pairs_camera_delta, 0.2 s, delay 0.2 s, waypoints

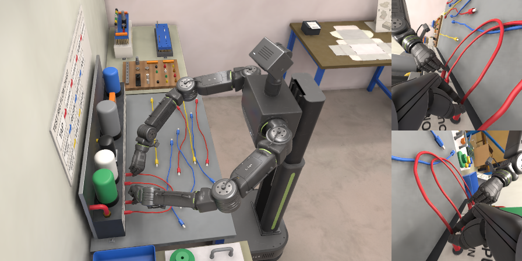R -286 198 1529, -56 67 49, 23 69 -69, 0, tips 12 32 105, 14 47 106, 5 38 52, -9 36 47, -19 35 42. L -265 302 1422, -54 65 53, 11 68 -72, 0, tips 12 -31 105, 13 -46 106, 5 -38 52, -8 -36 47, -18 -35 43. Base. Camera 1279, 4 -72 -69

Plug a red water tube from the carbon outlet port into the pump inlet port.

R: position x=-16 y=+0 z=+2 rotation rx=-0.1 ry=+0.1 rz=+0.4 thumb thumb_x=+3 thumb_y=+23 thumb_z=-10 index index_x=+3 index_y=-25 index_z=-12 middle middle_x=+0 middle_y=+0 middle_z=+1 ring ring_x=+0 ring_y=+0 ring_z=+0 little little_x=+0 little_y=+0 little_z=+0 | L: position x=-16 y=+4 z=-2 rotation rx=+0.1 ry=-0.7 rz=-0.2 grip=+1 thumb thumb_x=+3 thumb_y=-24 thumb_z=-11 index index_x=+5 index_y=+25 index_z=-12 middle middle_x=+0 middle_y=+0 middle_z=+0 ring ring_x=+0 ring_y=+0 ring_z=+0 little little_x=+0 little_y=+0 little_z=+0 | base forward=+0 left=+0 turn_left=+0.0
